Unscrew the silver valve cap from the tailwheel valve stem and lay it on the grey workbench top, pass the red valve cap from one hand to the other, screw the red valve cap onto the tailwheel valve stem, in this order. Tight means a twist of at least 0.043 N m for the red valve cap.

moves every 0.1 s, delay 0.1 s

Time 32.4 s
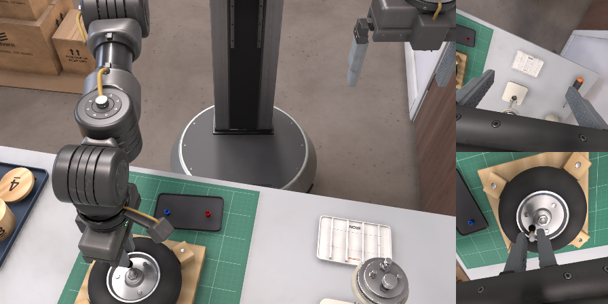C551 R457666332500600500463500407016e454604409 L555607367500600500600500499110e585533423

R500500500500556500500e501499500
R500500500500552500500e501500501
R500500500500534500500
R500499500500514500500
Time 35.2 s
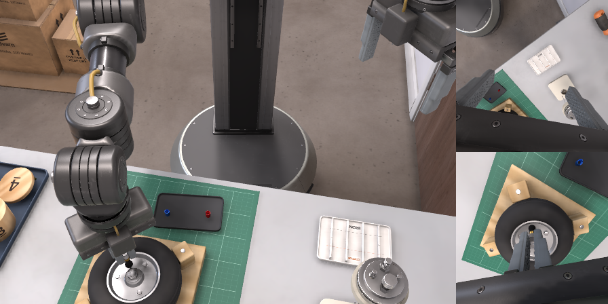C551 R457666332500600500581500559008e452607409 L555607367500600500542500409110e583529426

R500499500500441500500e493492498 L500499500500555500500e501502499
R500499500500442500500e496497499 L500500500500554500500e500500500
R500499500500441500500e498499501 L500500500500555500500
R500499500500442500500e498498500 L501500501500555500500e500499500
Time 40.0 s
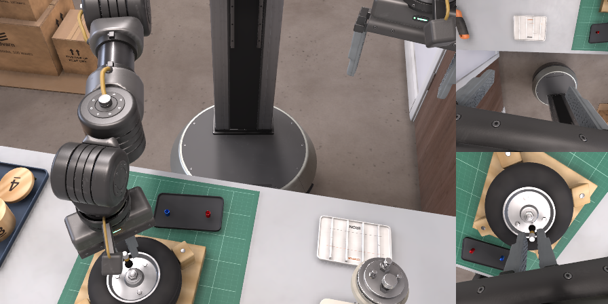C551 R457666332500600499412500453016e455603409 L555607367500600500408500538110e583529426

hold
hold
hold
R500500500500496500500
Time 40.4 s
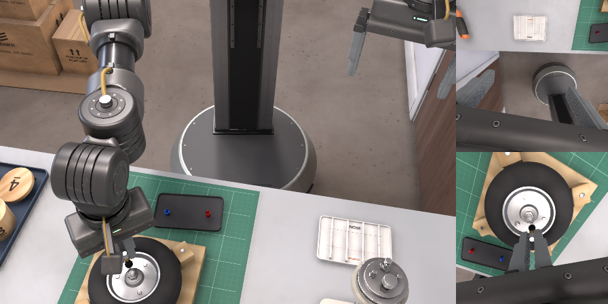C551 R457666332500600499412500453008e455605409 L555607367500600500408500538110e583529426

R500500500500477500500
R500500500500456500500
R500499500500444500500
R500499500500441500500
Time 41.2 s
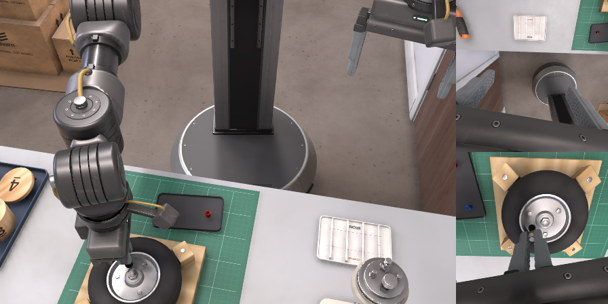C551 R457666332500600500517500401008e450605409 L555607367500600500408500538110e583529426

R500499500500442500500e500499500
R500499500500442500500e501499500
R500499500500442500500e501499501
R500499500500442500500e501499500
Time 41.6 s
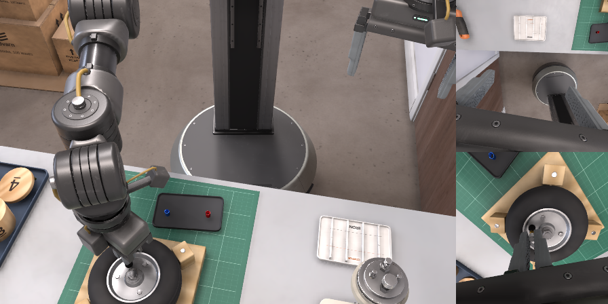C551 R457666332500600500584500446008e450604409 L555607367500600500408500538110e583529426

R500499500500442500500e501500500
R500499500500441500500e500499500
R500499500500441500500e500499500
R500499500500441500500e501500500
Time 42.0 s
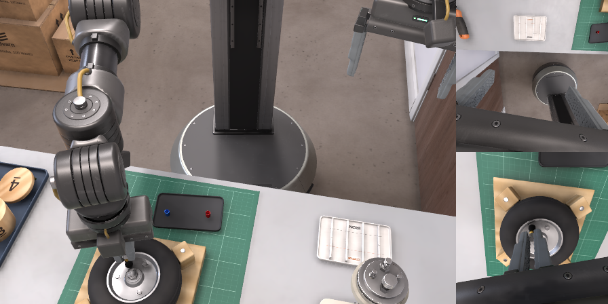C551 R457666332500600501594500535008e450604409 L555607367500600500408500538110e582529426

R500499500500441500500e501500500
R500499500500442500500e499500501
R500499500500442500500e498499501
R500499500500441500500e498500501
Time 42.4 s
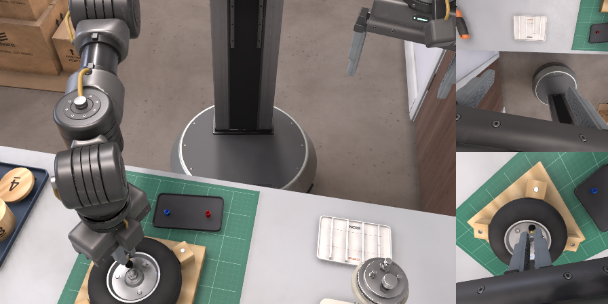C551 R457666332500600500547500588008e450604409 L555607367500600500408500538110e583529426

R500499500500441500500e499499500
R500499500500442500500e499499500
R500500500500441500500e499501501
R500500500500442500500e499502501
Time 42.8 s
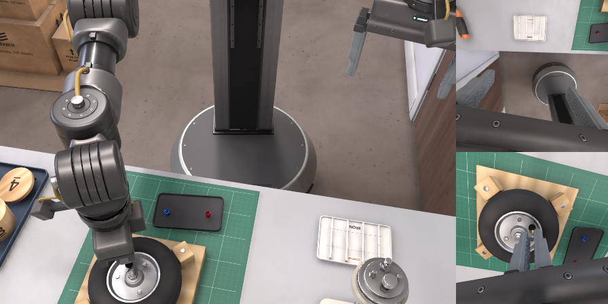C551 R457665332499600500466500594008e450604409 L555607367500600500408500538110e583529426

R500500500500442500500e498501501
R500500500500444500500e498500501
R500500500500457500500e499501501
R500499500500472500500
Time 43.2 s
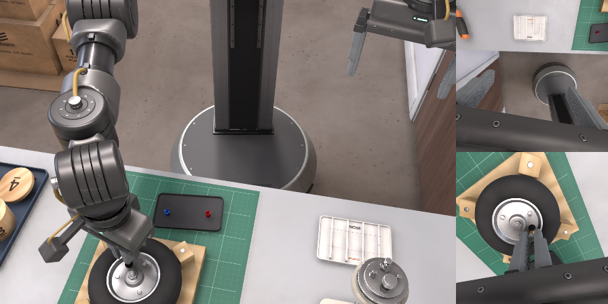C551 R457665332500600500409500542008e449604409 L555607367500600500408500538110e583529426

R500497500500486500500
R500495500
hold
hold
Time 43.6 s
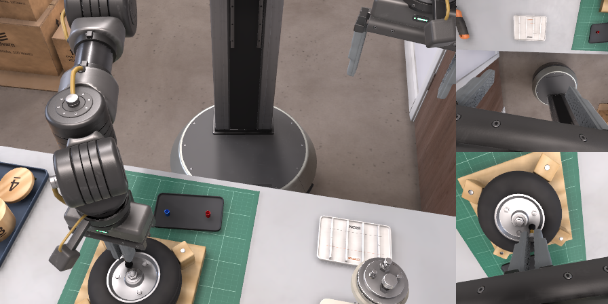C551 R457664332500600499403500524008e449603408 L555607367500600500408500538110e583529426

R500500501
R500500501500500500500
hold
R500499500
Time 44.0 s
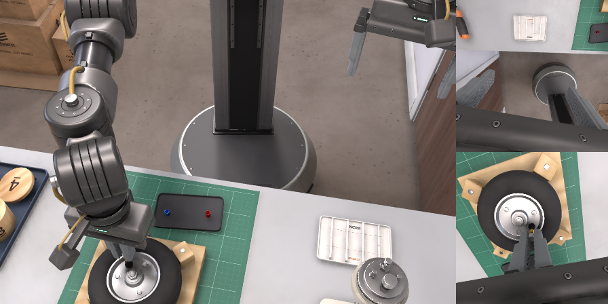C551 R457664332500600500403500525008e449604409 L555607367500600500408500538110e583529426

hold
hold
R500494500
R499489500
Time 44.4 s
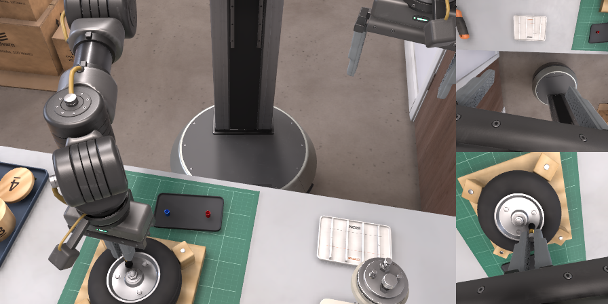C551 R457664332500600500403500525008e449604409 L555607367500600500408500538110e583529426

R490491503
R480497507
R468500510
R461501512
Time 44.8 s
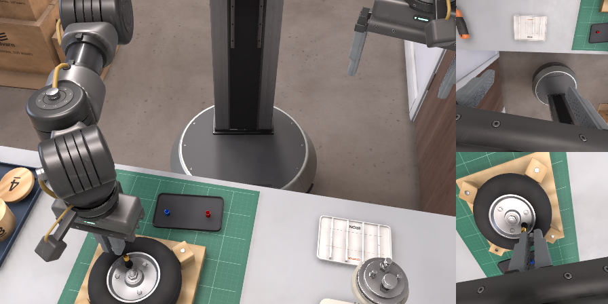C551 R452661333500600499403500524008e446608409 L556607367500600500408500538110e583529426

R458502513
R460505513 L499501500499500500460
R462511512 L493507500496500502460
R466519511 L483514501492500503460
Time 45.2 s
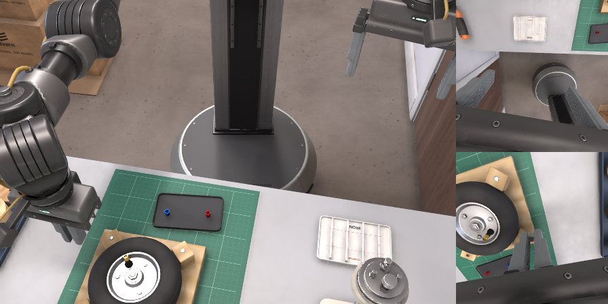C551 R435662338500600499403500525008e438617412 L555607367500600499408500538107e583529426

R473525509 L472522502490500504464
R479529507 L464528503490500504500
R483529505 L460531503490500505500
R486527504 L459532502490500505500
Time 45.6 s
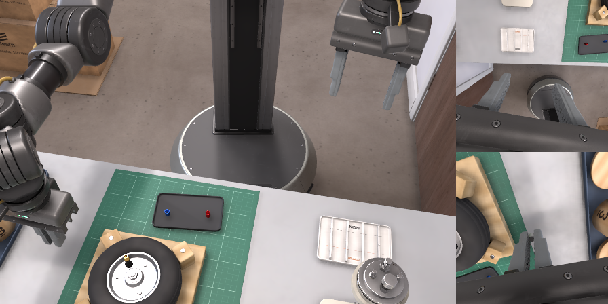C551 R424673342500600500403500524008e431623416 L543617368495599486408501538064e588533424

R489523503 L460532503490500505500
R492521502e495508505 L460532503489500505500e486516488
R495518502e497506503 L461531503489500504500
R498515501e498504502 L460532504490500504500
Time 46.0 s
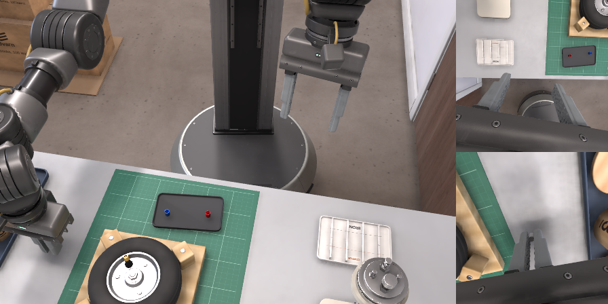C551 R420682343500600500403500525008e427626418 L526630369488595472408500538064e585540419

R499512500 L460532504490500505500
R500509500 L460531503489500505500
L461531503489500504500
R501501500500500500514 L461531503490501504500
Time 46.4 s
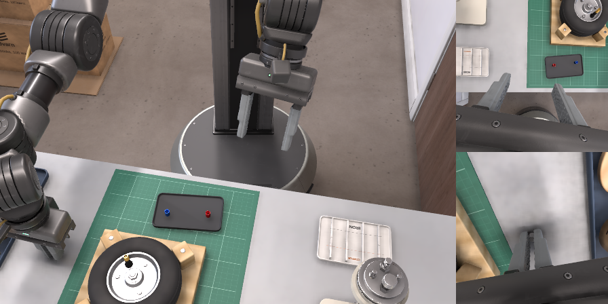C551 R420687343500600500403500525008e426627418 L510643370483589458407500538064e575549414

L462532502490501504500
L465534499489500504500
L471537493489500504500
R500498500 L477539488489500505500e483548492
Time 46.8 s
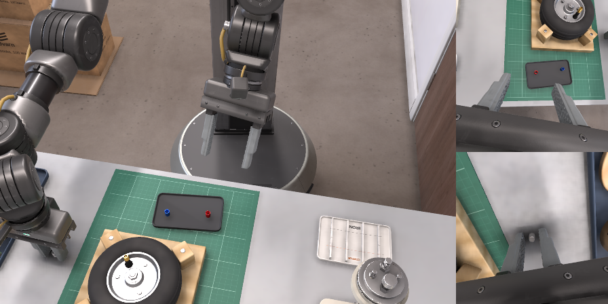C551 R420687343500600500403500525022e426627418 L495657371478581446408500538064e561561411

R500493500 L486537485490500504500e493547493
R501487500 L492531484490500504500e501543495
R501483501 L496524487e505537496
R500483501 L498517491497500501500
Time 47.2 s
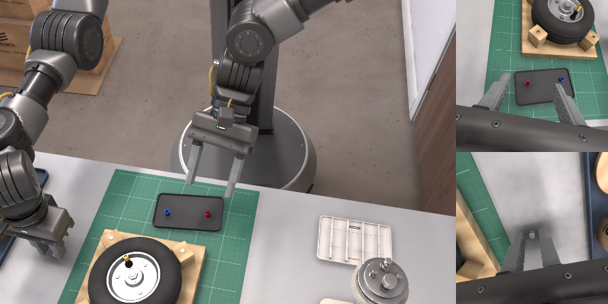C551 R420684343500600499403500525022e426627418 L488671365473572436408500538064e557579408

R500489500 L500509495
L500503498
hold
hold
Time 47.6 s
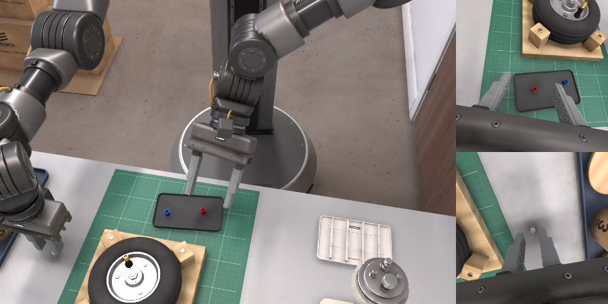C551 R420680343500600500403500525022e427627418 L488674363473571435408500538064e557586408

hold
L493504501500502500460
L486509503500504500500e496513501
L483512504500504500500e497521501
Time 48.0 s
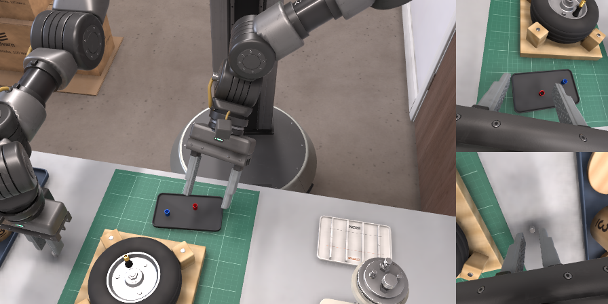C551 R420680343500600500403500525022e427626418 L486675363472571435408500540064e557586408

L486512503500504500500
L491512502499504500500
L495510501499504500500
L498509501
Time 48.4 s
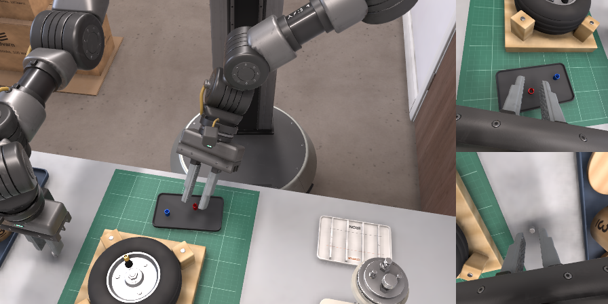C551 R420680343500600500403500525022e427626418 L481680364469571437411500545024e555593408

L500507501
L500504500
hold
hold
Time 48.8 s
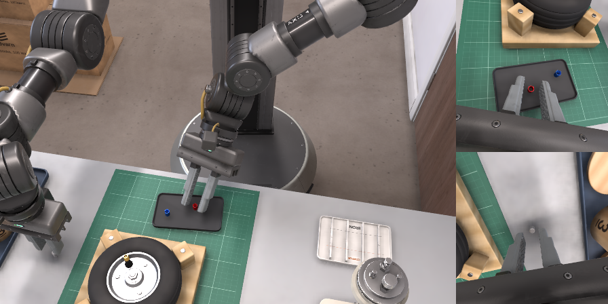C551 R420680343500600500403500525022e427626418 L481683364468571437411500546024e555595409

hold
L500500500500500500483
hold
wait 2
L500499501
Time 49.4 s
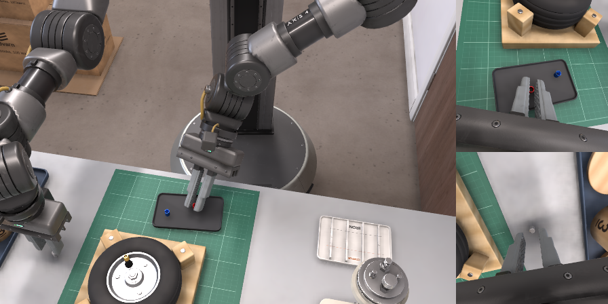C551 R420680343500600500403500525022e427626418 L481683364468571437411500546008e555595409

hold
L501499500500500501497
hold
L500500500500500500500
